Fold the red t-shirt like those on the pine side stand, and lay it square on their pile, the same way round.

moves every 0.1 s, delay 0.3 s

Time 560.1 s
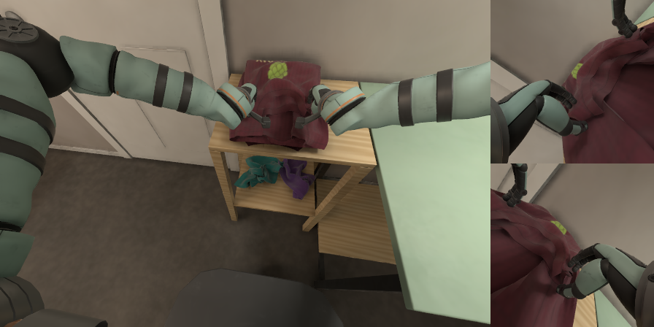C559 R545604356502594535505465594037t513515605i518564605m504564605e594531283 L501606362508594534479535409037t513486604i517436605m503436605e428538310

Rt500505500i500496500m500495500 Lt500496500i500504500m500505500
Rt500504500i500496500m500495500 Lt500496500i500504500m500505500
Rt500504500i500496500m500494500 Li500504500m500505500
Rt500504500i500496500m500494500 Lt500496500i500504500m500505500
Rt500504500i500496500m500494500 Lt500496500i500504500m500505500
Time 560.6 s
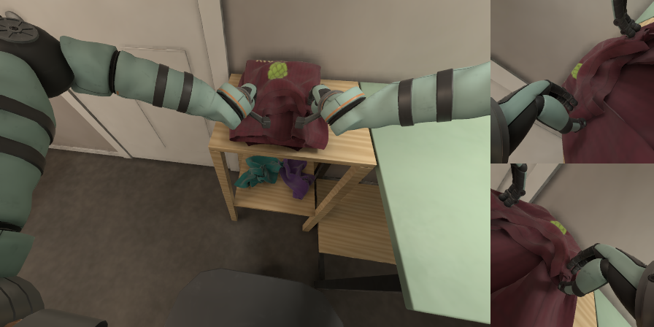C559 R545604356502594535505465594026t513520605i518559605m504558605e594531283 L501606362508594534479535409026t513480604i517441605m503442605e428538310

Rt500505500i500495500m500494500 Lt500496500i500504500m500505500
Rt500505500i500495500m500494500 Lt500496500i500504500m500505500
Rt500505500i500495500m500494500 Lt500496500i500504500m500505500
Rt500505500i500495500m500494500 Lt500496500i500504500m500505500
Rt500505500i500495500m500494500 Lt500496500i500505500m500505500
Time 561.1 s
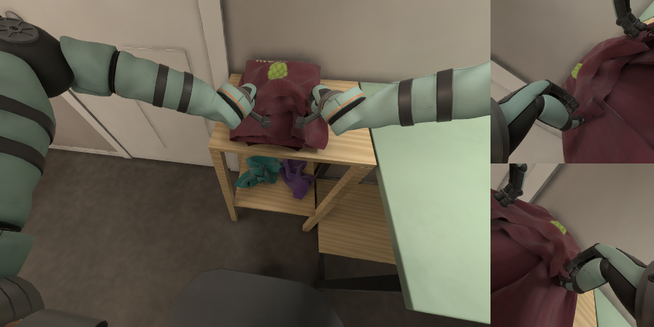C559 R545604356502594535505465594011t513527605i518552605m504549606e594531283 L501606362508594534479535409013t513474604i517447605m503450605e428538310

Rt500505500i500495500m500494499 Lt500496500i500505500m500506500
Rt500506500i500494500 Lt499495500i500505500m500506500
Rt500506499i500494499 Lt499495500i500506500m500506500
Rt500507499i500494498 Lt500494500i500506499
Rt500509497m500497498 Lt500493499i500507498
